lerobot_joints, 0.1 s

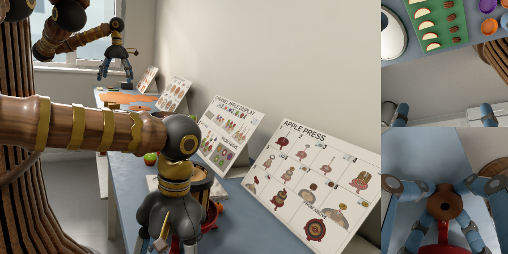R joints 92 73 -108 111 67 -80 -99, 492 -536 48, 0 0 -100, -54 84 0, 48, tips 0 -32 178, 33 0 178, 0 36 178, -34 0 178. L joints -49 -67 103 138 83 -115 138, 217 600 287, 0 0 -100, 71 -71 0, 195, tips 0 110 179, 110 0 179, 0 -110 179, -110 0 179. Torso joints 447. Base. Camera 451 -978 479, 13 95 -28, 99 -11 9
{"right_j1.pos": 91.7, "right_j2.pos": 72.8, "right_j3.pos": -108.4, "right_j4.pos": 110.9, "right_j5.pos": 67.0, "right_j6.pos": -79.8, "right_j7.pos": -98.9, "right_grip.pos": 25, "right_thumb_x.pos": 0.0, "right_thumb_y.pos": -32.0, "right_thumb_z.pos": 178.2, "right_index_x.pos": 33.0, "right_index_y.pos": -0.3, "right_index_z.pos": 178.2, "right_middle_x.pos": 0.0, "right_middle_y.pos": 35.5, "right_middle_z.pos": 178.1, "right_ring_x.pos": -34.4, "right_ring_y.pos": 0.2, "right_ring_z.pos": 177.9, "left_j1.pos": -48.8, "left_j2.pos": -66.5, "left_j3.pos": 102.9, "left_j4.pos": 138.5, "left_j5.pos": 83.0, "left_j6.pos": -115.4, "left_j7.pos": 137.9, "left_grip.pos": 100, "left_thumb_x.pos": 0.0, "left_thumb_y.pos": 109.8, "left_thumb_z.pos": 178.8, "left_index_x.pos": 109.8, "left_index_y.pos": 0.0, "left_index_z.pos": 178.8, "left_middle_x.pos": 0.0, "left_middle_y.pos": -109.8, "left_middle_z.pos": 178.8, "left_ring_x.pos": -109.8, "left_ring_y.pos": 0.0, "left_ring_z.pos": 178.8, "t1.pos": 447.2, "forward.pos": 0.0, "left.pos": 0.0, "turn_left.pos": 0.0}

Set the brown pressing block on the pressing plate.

{"right_j1.pos": 92.0, "right_j2.pos": 75.7, "right_j3.pos": -104.5, "right_j4.pos": 114.0, "right_j5.pos": 71.1, "right_j6.pos": -83.0, "right_j7.pos": -98.0, "right_grip.pos": 17, "right_thumb_x.pos": 0.0, "right_thumb_y.pos": -21.1, "right_thumb_z.pos": 173.2, "right_index_x.pos": 15.3, "right_index_y.pos": -0.2, "right_index_z.pos": 170.4, "right_middle_x.pos": 0.0, "right_middle_y.pos": 18.9, "right_middle_z.pos": 170.9, "right_ring_x.pos": -18.8, "right_ring_y.pos": 0.0, "right_ring_z.pos": 171.0, "left_j1.pos": -48.8, "left_j2.pos": -66.5, "left_j3.pos": 102.9, "left_j4.pos": 138.5, "left_j5.pos": 83.0, "left_j6.pos": -115.4, "left_j7.pos": 137.9, "left_grip.pos": 100, "left_thumb_x.pos": 0.0, "left_thumb_y.pos": 109.8, "left_thumb_z.pos": 178.8, "left_index_x.pos": 109.8, "left_index_y.pos": 0.0, "left_index_z.pos": 178.8, "left_middle_x.pos": 0.0, "left_middle_y.pos": -109.8, "left_middle_z.pos": 178.8, "left_ring_x.pos": -109.8, "left_ring_y.pos": 0.0, "left_ring_z.pos": 178.8, "t1.pos": 447.2, "forward.pos": 0.0, "left.pos": 0.0, "turn_left.pos": 0.0}
